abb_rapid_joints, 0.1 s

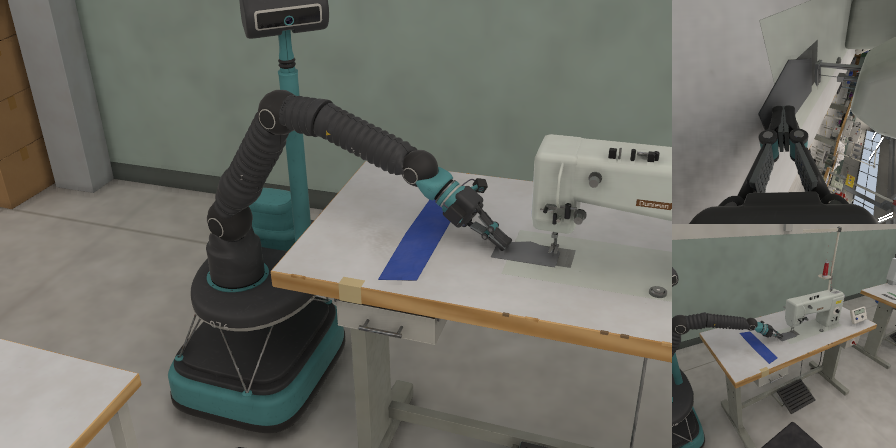R joints -76 27 77 3 18 -94, 252 781 767, 19 83 -53, 11 51 85, 0. Torso joints 133. Camera 1688 1067 1643, -79 -36 -49, -39 92 -6
MoveAbsJ [-75.9,27.1,77.1,3.3,17.7,-94.0], vmax, fine, tool0;
g_MoveTo 0.0;
Set_torso [133.1];

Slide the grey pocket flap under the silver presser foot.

MoveAbsJ [-76.4,31.0,71.9,2.7,18.5,-92.7], vmax, fine, tool0;
